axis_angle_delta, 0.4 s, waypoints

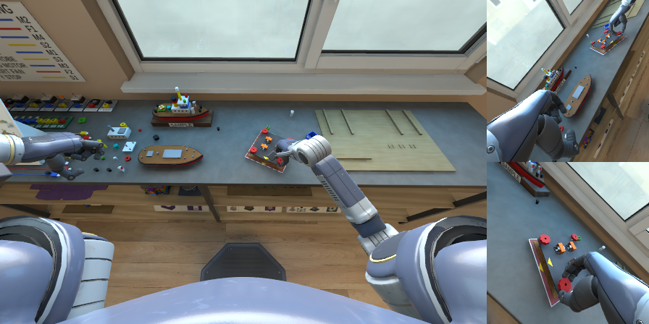R 481 -153 55, -1 1 -100, 98 17 0, 23, tips 15 28 124, 24 66 125, 6 66 125, -10 41 57, -21 41 51. L 344 420 232, 0 -1 -100, -88 48 0, 21, tips 17 -22 107, 17 -72 108, 6 -43 74, -10 -40 66, -21 -39 60. Base. Head 0 57. Camera 102 1 632, 54 0 -84, 0 -100 0

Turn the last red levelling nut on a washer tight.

right position: 0.1 -0.2 0.1; rotation: -0.01 0.00 -1.00 49.4; gripper: 0.8; thumb: 0.1 0.9 -0.2; index: 0.0 -0.4 -0.1; middle: 0.0 -0.4 -0.1; ring: 0.0 0.1 -0.1; little: 0.0 0.1 -0.1
left position: 0.0 0.1 0.0; gripper: 2.1; thumb: 0.0 0.0 0.0; index: 0.0 0.0 0.0; middle: 0.0 0.0 0.1; ring: 0.0 0.0 0.0; little: 0.0 0.1 -0.1
base: 0.0 0.0 0.0
